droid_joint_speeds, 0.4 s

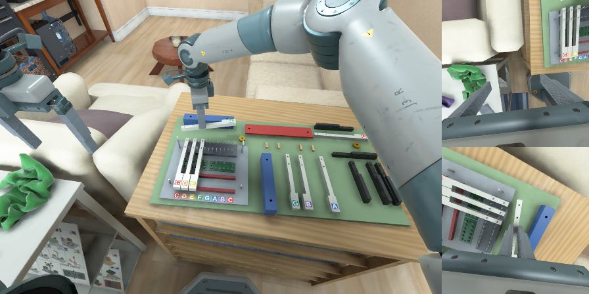R joints 105 -9 -123 67 -61 65 141, 648 125 87, 1 0 -100, 97 24 1, 11. L joints 114 78 -95 133 -74 100 -124, 395 400 236, 0 0 -100, 0 -100 0, 128. Torso joints 666. Base. Camera 132 10 587, 64 6 -77, 9 -100 0

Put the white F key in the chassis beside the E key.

[-0.03, 0.13, 0.25, 0.25, -0.26, 0.13, -1.73, 1.00, 0.00, 0.00, 0.00, 0.00, 0.00, 0.00, 0.00, 0.00, 0.000, 0.000, 0.000, 0.000]
